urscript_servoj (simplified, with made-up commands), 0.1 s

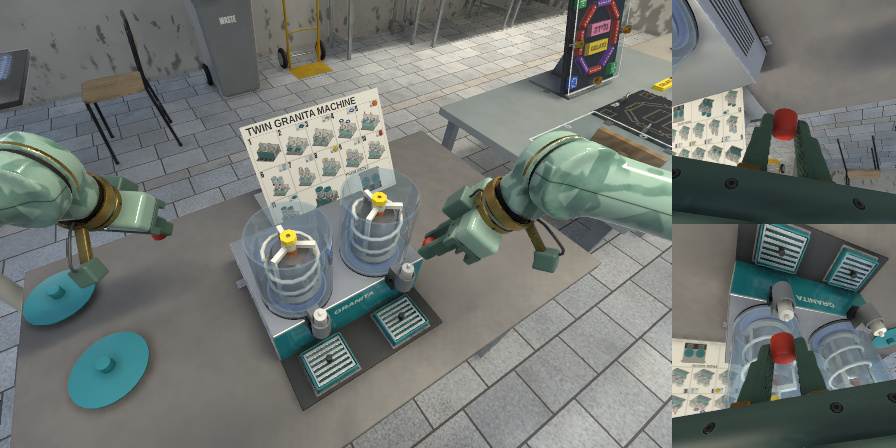R joints 76 56 -75 122 97 -76 25, 458 -150 260, 24 42 -88, -87 49 0, 23. L joints 87 70 -88 127 82 -83 81, 483 291 272, 47 -4 -88, 8 100 0, 23. Torso joints 316. Base. Head 0 49. Camera 153 1 656, 66 0 -75, 0 -100 0
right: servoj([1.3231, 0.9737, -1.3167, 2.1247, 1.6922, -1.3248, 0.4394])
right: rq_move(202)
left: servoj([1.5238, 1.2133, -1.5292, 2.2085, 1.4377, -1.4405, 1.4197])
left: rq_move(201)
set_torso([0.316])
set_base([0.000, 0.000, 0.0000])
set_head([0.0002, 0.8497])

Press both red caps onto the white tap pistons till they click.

right: servoj([1.2959, 0.9072, -1.3344, 2.0973, 1.6213, -1.3101, 0.4764])
right: rq_move(254)
left: servoj([1.5953, 1.1552, -1.4957, 2.2749, 1.5570, -1.5353, 1.4385])
left: rq_move(223)
set_base([0.000, 0.000, 0.0004])
set_head([-0.0014, 0.8495])
